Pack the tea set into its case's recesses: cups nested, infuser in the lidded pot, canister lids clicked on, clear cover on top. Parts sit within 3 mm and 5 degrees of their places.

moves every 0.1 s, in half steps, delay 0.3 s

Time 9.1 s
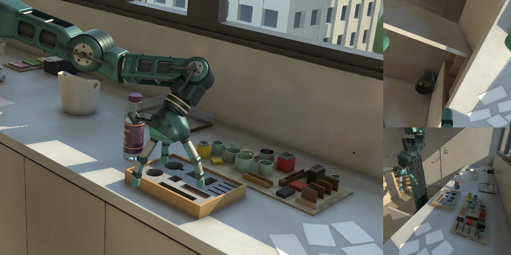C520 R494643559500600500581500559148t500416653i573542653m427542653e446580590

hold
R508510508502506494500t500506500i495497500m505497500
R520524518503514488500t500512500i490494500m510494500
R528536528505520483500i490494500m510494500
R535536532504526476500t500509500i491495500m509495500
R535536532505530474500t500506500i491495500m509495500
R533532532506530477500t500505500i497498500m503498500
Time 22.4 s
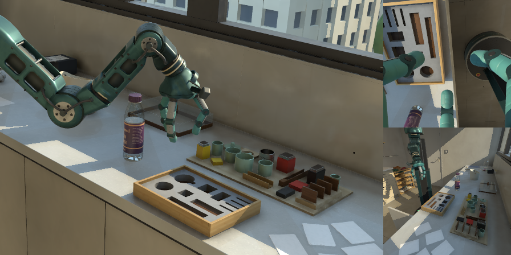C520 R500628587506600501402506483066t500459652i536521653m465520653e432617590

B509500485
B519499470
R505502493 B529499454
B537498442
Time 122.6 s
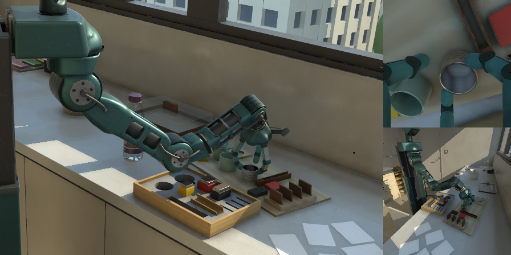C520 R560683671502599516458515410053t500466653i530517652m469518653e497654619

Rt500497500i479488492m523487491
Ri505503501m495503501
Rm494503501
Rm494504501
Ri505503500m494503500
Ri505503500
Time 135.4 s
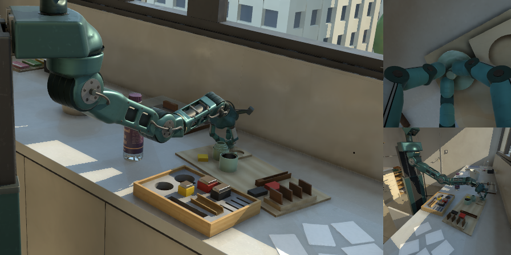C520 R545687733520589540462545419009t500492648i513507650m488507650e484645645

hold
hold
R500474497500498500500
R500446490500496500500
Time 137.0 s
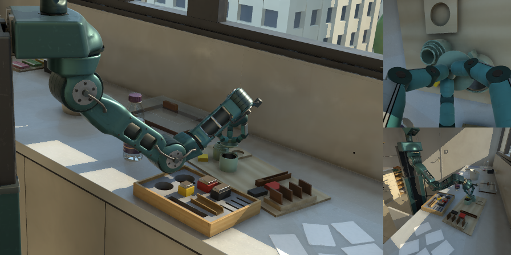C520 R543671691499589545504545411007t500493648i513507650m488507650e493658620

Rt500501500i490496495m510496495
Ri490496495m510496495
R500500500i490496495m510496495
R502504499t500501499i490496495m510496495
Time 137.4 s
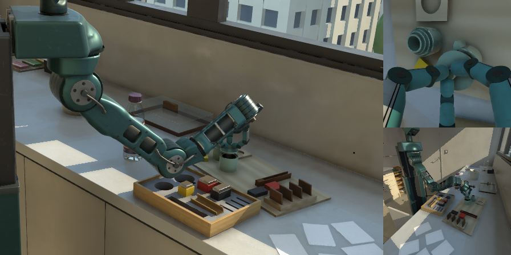C520 R542672687497589545508545411007t500493648i513507650m488507650e494659618

R502508499i490496495m510496495
R500512500i490496495m510496495
R500512500i490496495m510496495
R500512500i490496495m510496495
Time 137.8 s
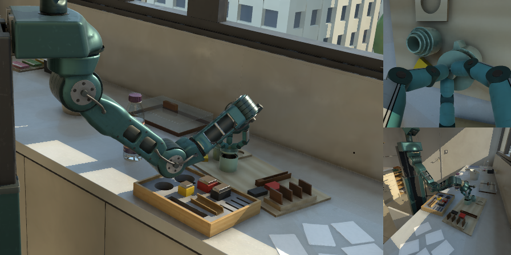C520 R543673687496589545508545411007t500493648i513507650m488507650e494659618

R500510500i490496495m510496495
R500512500i490496495m510496495
R500512500i490496495m510496495
R500510500i490496495m510496495
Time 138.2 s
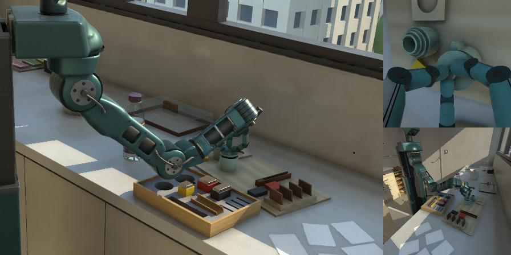C520 R543676687496589545508545411007t500493648i513507650m488507650e493660617

R500500500i490496495m510496495
Ri490496495m510496495
R500500500i490496495m510496495
Ri490496495m510496495
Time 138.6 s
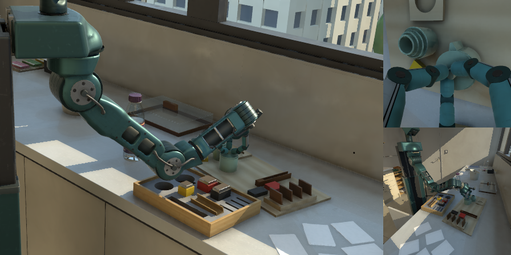C520 R543677687497589545508545411007t500493648i513507650m488507650e493660617

Ri490496495m510496495
Ri490496495m510496495
Rt500501500i491497496m509497496
R500498500i496498498m504498498
R500496500t500499500i501500500m499500500
R500496500
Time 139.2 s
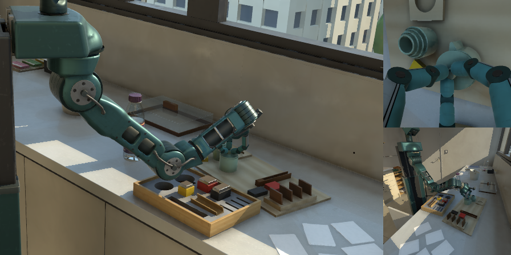C520 R543677687496589545508545411007t500493648i513507650m488507650e493660617

Rt500498500i501501500m499501500
Rt500497500i502501500m498501500
R500498500t500497500
hold
Rt500493502i502501501m498501501
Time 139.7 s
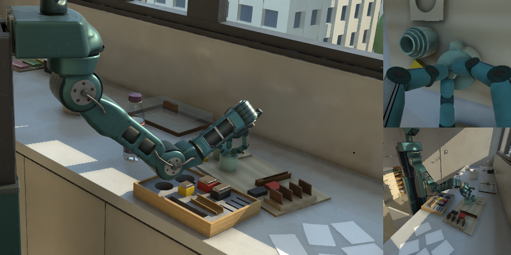C520 R543677687496589545508545411011t500492648i515508651m486508651e493660617

Rt500492503m498501501
Rt500486503i507504501m493504501
R500498500t500483502i511507501m488507501
Rt500485501i512507501m488507501
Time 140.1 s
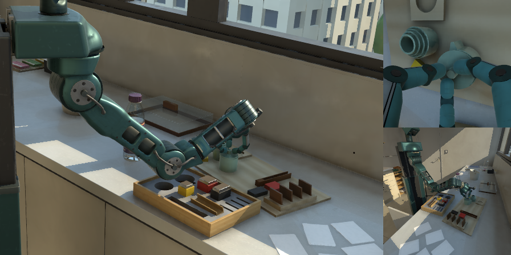C520 R543676687496589545508545411016t500488649i516509651m485509651e493660617

R500496500t500490501m491505501
R503478497
R509454498497504500500
R531456490490512500500
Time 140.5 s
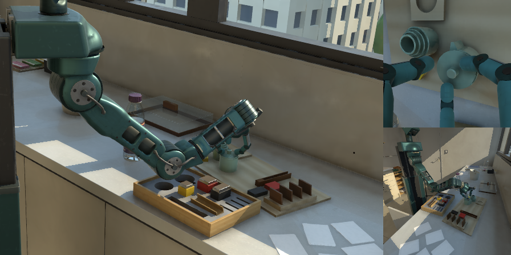C520 R543676687496589545508545411046t500468652i527516652m473515652e493660617

R553478480480522501500
R571500473474528500500
R575510472475530497500
R575514472476530496500
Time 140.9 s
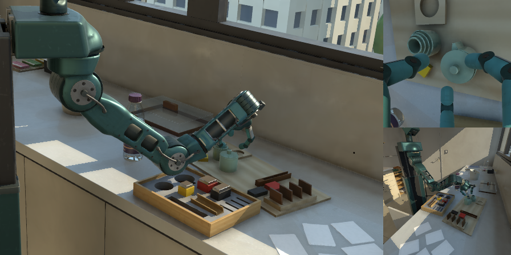C520 R547669686499591540502540409052t500466652i530517652m471517653e498654619

R575514472475532495500
R575514472475530492500
R574514473477530491500
R566512477480526491500
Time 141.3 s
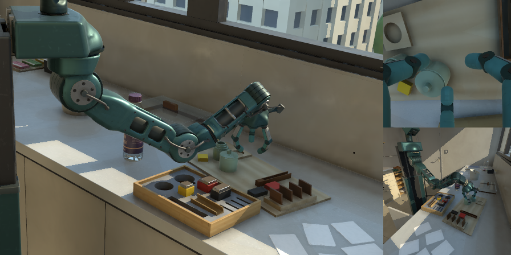C520 R561671680505597525485525404052t500466652i530517652m471517653e502647621

R553510483485520491500
R532506489489512493500
hold
hold
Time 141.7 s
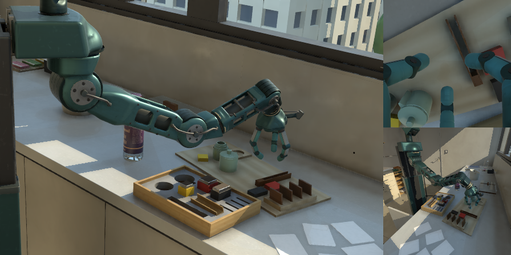C520 R578674674514599505464509407052t500466652i530517652m471517653e507635625

hold
hold
R501532502t500501500i499499500m501499500
R501560502m502499500
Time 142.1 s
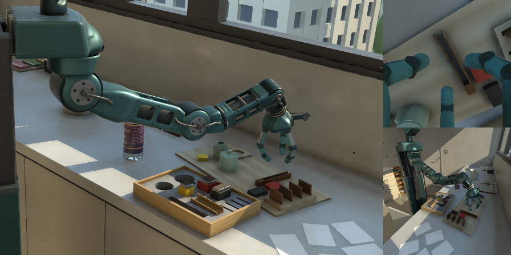C520 R581675672516599501461507408052t500466652i530517652m471517653e508633625

R500570500t500505499i494496498m507496498
R500556500t500501500i499500500m501500500
R500540500t500505499i495497499m505497499
R500522500t500501501i500500501m499501501
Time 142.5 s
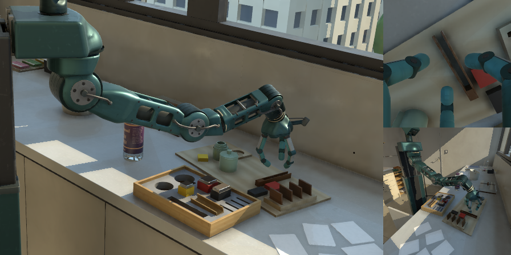C520 R581683673516599501461507408050t500467652i529517652m472516653e507636625

R500508500t500503499i497498499m504498499
Rt500499501i501501501m498501501
Rt500499500
hold
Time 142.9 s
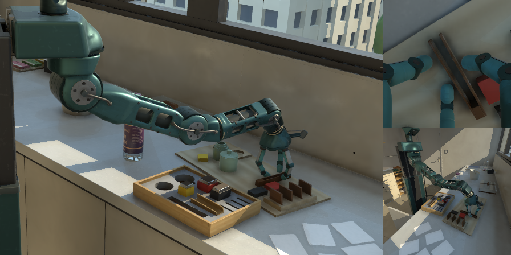C520 R581690673516599501461507408042t500471652i525515652m475514652e506636625

Rt500503500i498499500m502499500
Rt500509500i493496500m507496500
Rt500512500i490494500m510494500
Rt500512500i490494500m510494500
Rt500502499i497499499m502499499
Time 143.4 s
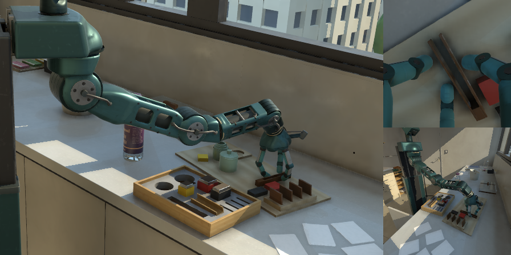C520 R581690673516599501461507408038t500473652i524514652m477513652e506637625

Rt500503498i494496497m505497497
Rt500506496i489494493m509495494
Rt500508496i487493493m510494494
Ri488493494
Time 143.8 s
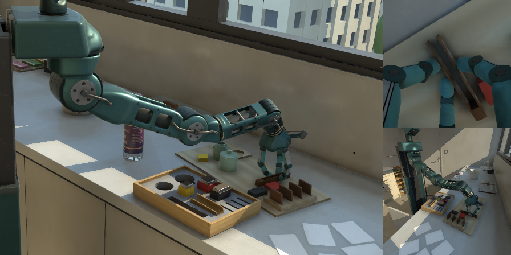C520 R581690673516599501461507408024t500481652i519511653m484509652e506637625

R500500500m507496496
Rt500504498
hold
hold
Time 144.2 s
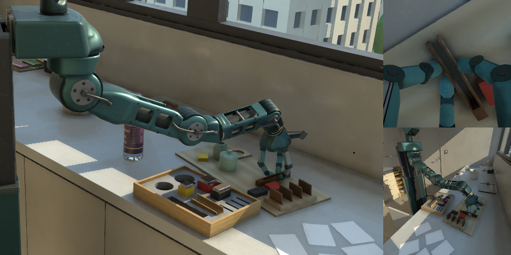C520 R581690673516599501461507408019t500484650i519511652m487507650e506637625

R497480500500504500500
R492462499500508500500
R480468498500516500500
R466488497501526502500
R461506496501532502500
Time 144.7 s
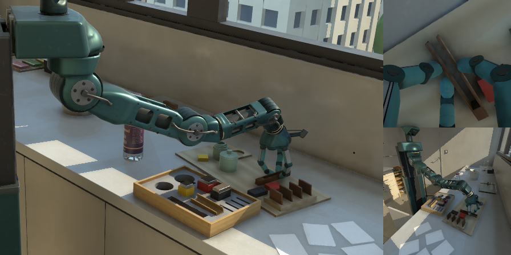C520 R580687673516599501459508409019t500484650i519511652m487507649e506637625

R461514496500534500500
R461518496498532501500
R461518496498532501500
R463518496497530500500
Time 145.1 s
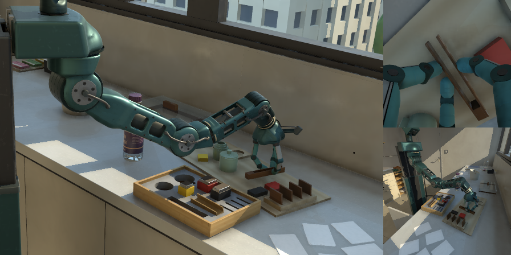C520 R572686672516599498440508420019t500484650i519511652m487507649e499648625

R471516496499524498500
R483510495
R493504498498504501500
hold
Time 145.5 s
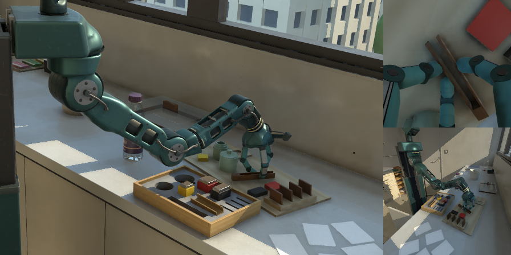C520 R566689671515599494426507433019t500484650i519511652m487507649e493654626

hold
hold
hold
Rt500502499i490494495m504498498
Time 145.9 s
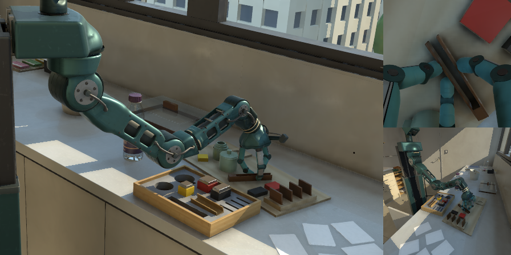C520 R564690670515599493424507436019t500484650i519511652m487507649e492656626

R500498500t500493501i498499498m496502501
R500496500t500484503i507504500m487508503
R500494500503500497500t500482503i510506501m483510503
R500488500510500487500t500485502i511507501m484509502
R497482500514498479500t500494500i507504500m492505500
R496470498507494489500i502501500m497502500
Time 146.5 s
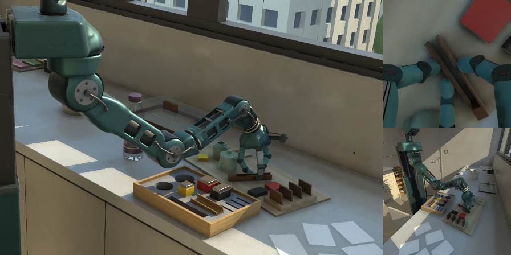C520 R564690670515599493424507436032t500475652i522513652m481511651e491656626

R499462498498490504500
R504464499493480511500
R503474497493470511500
R503480495494466512500m501500500
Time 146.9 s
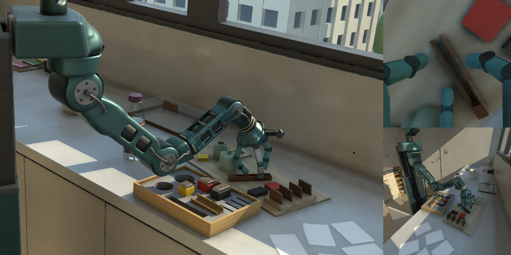C520 R564684671523597500427518434053t500465652i530517652m470518652e490659625

R502484493496466514500
R502488493497464513500
R502492493498464510500
R503494495499464508500
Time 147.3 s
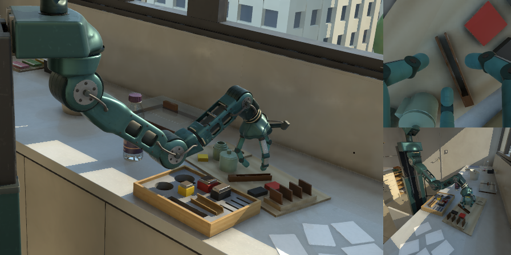C520 R564680670516599499439509422053t500466652i530517653m470518652e494654624

R502492496501464507500
R501492494501464507500
R502494493502464506500
R503494495505464506500
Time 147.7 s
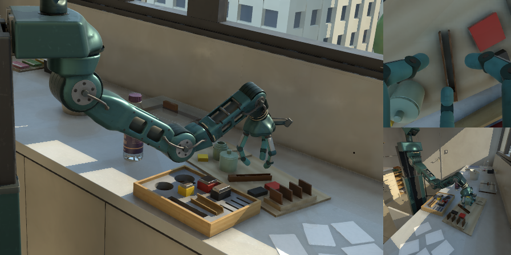C520 R565678669508600501464504407052t500466652i530517653m470517652e501647622

R502494493505464506500
R501492494504464505500
R501494494504464505500
R501494494505464503500
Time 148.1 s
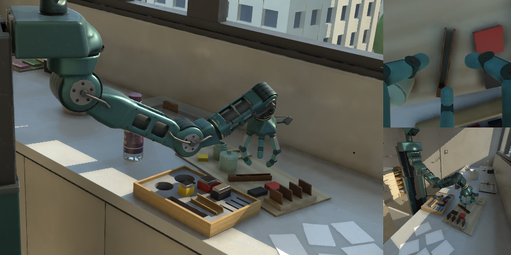C520 R565677668504600504486504401052t500466652i530517653m470517652e505643621

R502494496505466503500
R502496496504480502500
hold
hold
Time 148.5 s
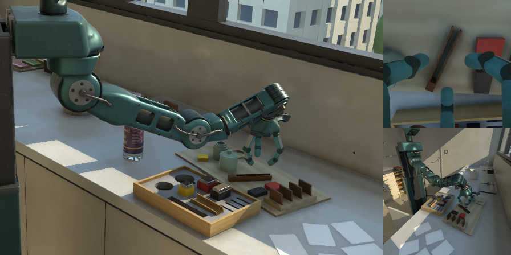C520 R565675667500600507513507401052t500466652i530517653m470517652e509636619

hold
R501530502t500501500m501500500
R503560500t500504499i495497499m505497499
R502570499t500502500i498499500m502499500
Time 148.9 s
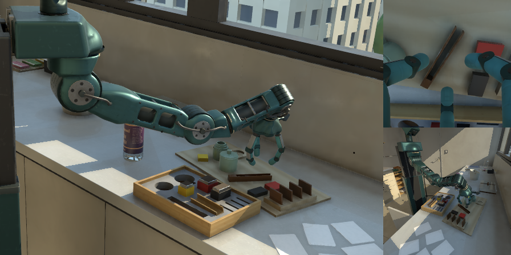C520 R565675666498600509521509403052t500466652i530517653m470517652e511633619

R502556499i498499500m502499500
R500538500499500498500t500505499i494496498m506497498
R500522500t500501500i499499500m501500500
R498510501t500504499i494497498m505497499
